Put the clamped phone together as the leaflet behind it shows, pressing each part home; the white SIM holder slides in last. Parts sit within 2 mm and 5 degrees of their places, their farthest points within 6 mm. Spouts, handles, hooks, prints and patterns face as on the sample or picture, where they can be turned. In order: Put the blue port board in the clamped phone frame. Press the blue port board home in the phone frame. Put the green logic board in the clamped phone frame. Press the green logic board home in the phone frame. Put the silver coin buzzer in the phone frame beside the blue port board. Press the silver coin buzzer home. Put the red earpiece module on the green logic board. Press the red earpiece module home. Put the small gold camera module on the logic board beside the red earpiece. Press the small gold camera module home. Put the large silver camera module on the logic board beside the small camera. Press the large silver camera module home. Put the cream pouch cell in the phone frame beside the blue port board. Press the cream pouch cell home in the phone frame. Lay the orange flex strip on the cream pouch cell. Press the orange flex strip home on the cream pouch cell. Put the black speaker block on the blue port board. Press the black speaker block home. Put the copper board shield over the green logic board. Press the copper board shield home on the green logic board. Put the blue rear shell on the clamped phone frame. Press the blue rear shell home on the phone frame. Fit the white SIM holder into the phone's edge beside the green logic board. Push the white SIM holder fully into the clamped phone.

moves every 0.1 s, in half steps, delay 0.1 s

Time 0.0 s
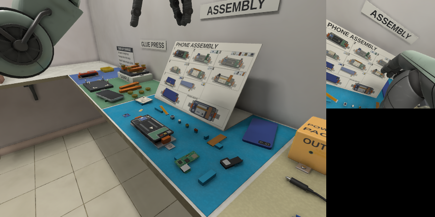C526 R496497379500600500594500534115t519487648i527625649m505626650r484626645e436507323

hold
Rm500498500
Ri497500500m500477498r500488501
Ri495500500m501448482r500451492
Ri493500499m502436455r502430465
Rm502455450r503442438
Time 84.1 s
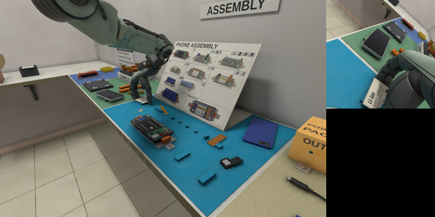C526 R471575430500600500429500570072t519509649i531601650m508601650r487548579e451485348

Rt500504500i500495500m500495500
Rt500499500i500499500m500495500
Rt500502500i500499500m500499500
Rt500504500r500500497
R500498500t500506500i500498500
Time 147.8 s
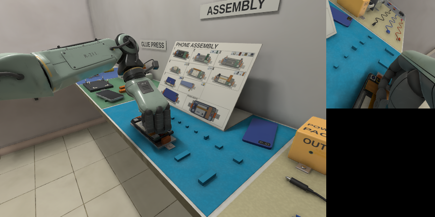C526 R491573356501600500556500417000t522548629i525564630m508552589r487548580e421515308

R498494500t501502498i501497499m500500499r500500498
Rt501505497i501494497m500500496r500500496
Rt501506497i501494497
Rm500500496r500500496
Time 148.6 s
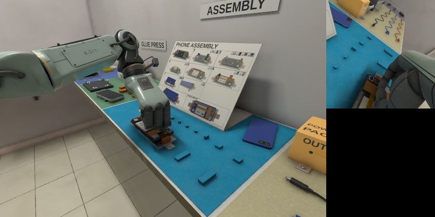C526 R491569356500600500556500417000t522548628i526562630m508553581r487549572e421515308

R500472500t500501500m500501497
R500484500t500501499m500501500r500501500
Ri500499499m500500502
R500500500m500499503r500500502
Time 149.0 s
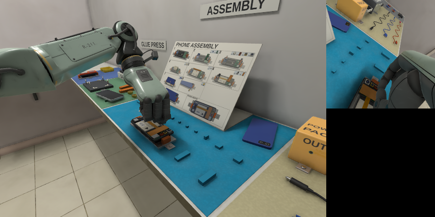C526 R491565356500600500556500417000t522547628i525563631m508553580r487550571e421515308

hold
Ri500499500
Rt501497504i499506507m500500501
Rt500481516i496525518m500500503r500500501
Rt498460521i494548519m500500505r500499504
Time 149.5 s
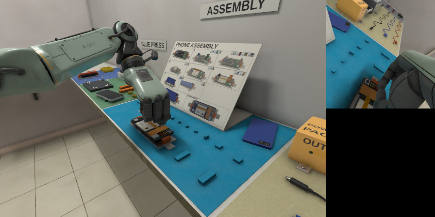C526 R491565356500600500556500417001t522542635i523572640m508552583r487550573e422515308

Rt495449514i496549510m500500506r500499506
Rt498460503i499531500m500500505r500499506
Rt500480498i500513498
Rt501492498i500506498
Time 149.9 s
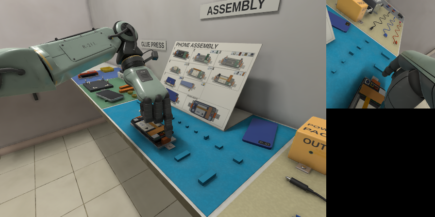C526 R491565356500600500556500417078t519490648i520622649m508552589r487548580e422515308

hold
Ri500504499
hold
hold
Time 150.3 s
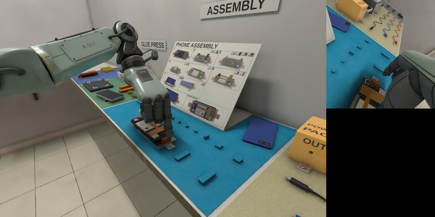C526 R491565356500600500556500417081t520487648i520623649m508552589r487548580e422515308

hold
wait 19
R507490496502498498500t500507501i500496501
R517482492503496495500t500511501i500493501
R535486482510490488500t500513501i500491501
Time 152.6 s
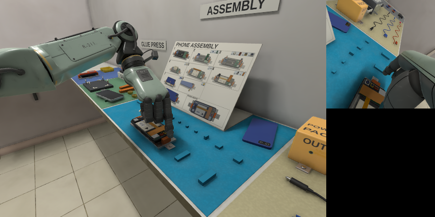C526 R492564355501600501557500418075t520491648i520619650m508552589r487548580e421515307

R555494472514484481500t500505500i500493499
R572498462519482475500t500504500i500498498
R581502458523478473500t500503500i500506498r500500499
R585506459525478472500t500502500r500500499
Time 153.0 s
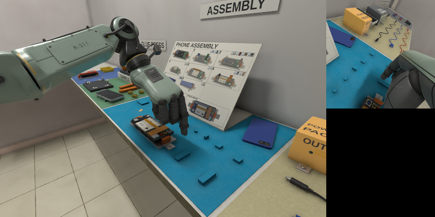C526 R506563349515598514567501425061t520501649i520609651m508552589r487548580e416517296

R588506461527478472500i500501500r500500501
R592504470524482477500r500500501
R599504485519486482500i500497500
R605504504513490485500i500501500
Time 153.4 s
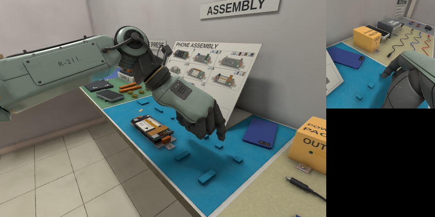C526 R526564343527590534577501437061t520502649i520612650m508552589r487548580e415518292

R606504517508494490500t500505500i500498500m500500499r500500499
R606502527t499500500i500500499m499500500
R603502533i500501500
R596504537i500499500m500500501
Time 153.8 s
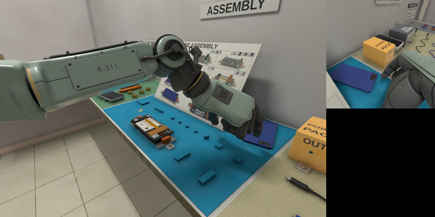C526 R550565348530587540580500440059t520504649i520612650m508552589r487548579e433514301

R586510537t500499500r500500501
R570514532
R555514527
R537512521
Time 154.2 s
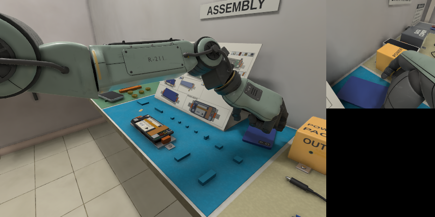C526 R567567355530587540580500440060t519502649i520610650m508552590r487548580e449506309

R521510514
R510506508
hold
hold
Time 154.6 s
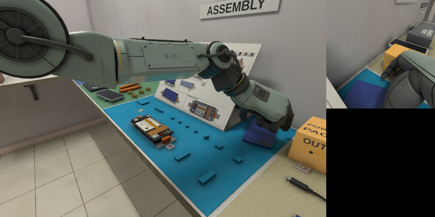C526 R571569358530587540580500440060t519502649i520610650m508552590r487548580e453504311

hold
R500506500
R500514500
R502522500
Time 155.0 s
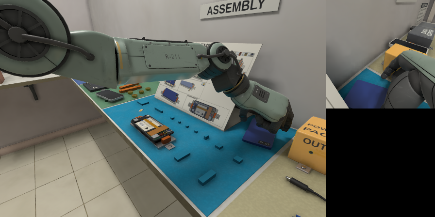C526 R571571358530587540580500440060t519502649i520610650m508552590r487548580e453504311

R502526500502500500500
R500522500
R500516500
hold
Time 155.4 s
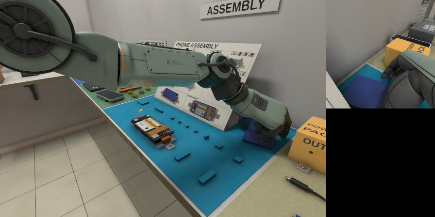C526 R572575358530586540580500440060t519502649i520610650m508552590r487548580e455503312

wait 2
Rt500501500
Rt500504500i500496500
hold
Rt499505500
Rt499505500i499496500
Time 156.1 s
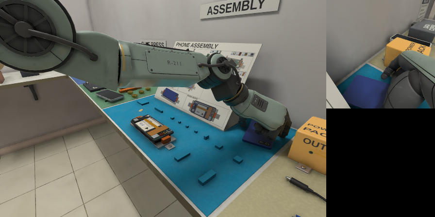C526 R571575358530586541580500440055t520505649i520607650m508552590r487548580e455503312

hold
Rt499505500i500496500
Rt499505500i500496500
Ri500496500
Rt499505500i500496500
Rt499505500i500495500
hold
Rt499505500i500495500
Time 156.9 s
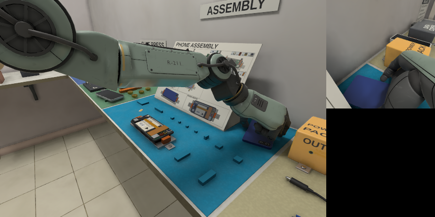C526 R572575358530586540580500440046t520511649i520600650m508552589r487548580e455503312

Rt499502500i500498500m500500499r500500499
Ri500499500m500500498r500500498
R500500498m500500497r500500497
R498496498
R493486495
R485476489t500502500i500498500m500500499r500500499
R472468475t500502500i500498500
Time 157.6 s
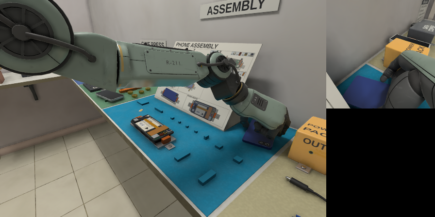C526 R570573357530586540580500440044t520512649i520599650m508552587r487548577e452505310

R462462465t500502500i500498500m500500499
R451464453t500503500i500498500m500500503r500500503
R444472438t500505500i500495500
R435484434500496500500t500505500i500495500m500500503
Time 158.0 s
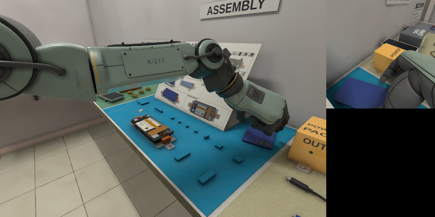C526 R561565348530586540580500440041t520515649i520597650m508552588r487548578e438512302

R454494457t500504500i500495500
R483500485t500504500i500495500
Rt500504500i500495500
Rt500504500i500495500
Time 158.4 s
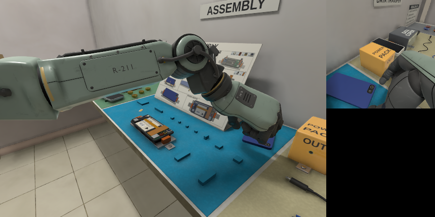C526 R553564340530586541581500441032t520520649i520590650m508552589r487548580e431515297

Rt500504500i500495500
Rt500504500i500494500
Rt500504500i500494500
Rt500504500i500494500
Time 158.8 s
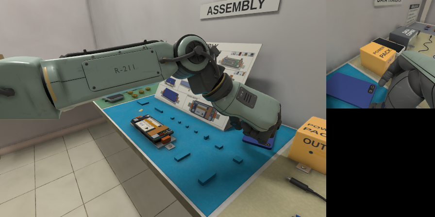C526 R553564341530586541581500441024t520525649i520584650m508552589r487548580e431515297

Rt500505500i501494500
Rt500505500i501494500
Rt500505500i501494500
Rt500505500i501494500
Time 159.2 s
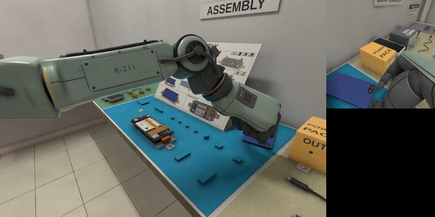C526 R554564341530586541581500441015t520531649i521576650m508552589r487548580e431515297

Rt500505500i501494500
Rt499505500i500494500
Rt500505500i500494500
Rt500505500i500494500
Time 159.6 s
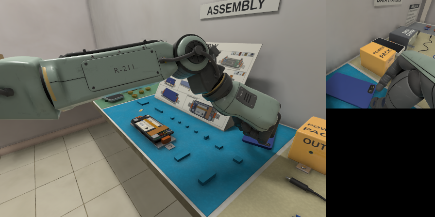C526 R554564341530586541581500441005t519537649i522569651m508552589r487548580e431515297

Rt500506500i501494500
Rt500506500
Rt500503500i500502500
R505492505t500497500i499509500
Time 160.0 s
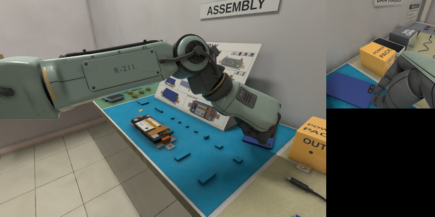C526 R554564341530586541581500441000t520543649i522563650m508552589r487548580e431515297

R513486514t500493500i498513500
R533490532t500490500i498513500
R551500548500502500500t500489500i498512500
R557510555t500489500i499512500
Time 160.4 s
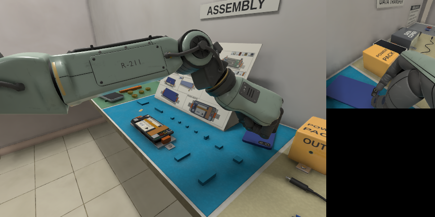C526 R559562346530586541581500441010t520535649i521577650m508552590r487548580e439512302

R552516552t500489500i499512500
R541520540t500489500i500511500
R529520529t500488500i500511500
R515520515t500488500i500511500
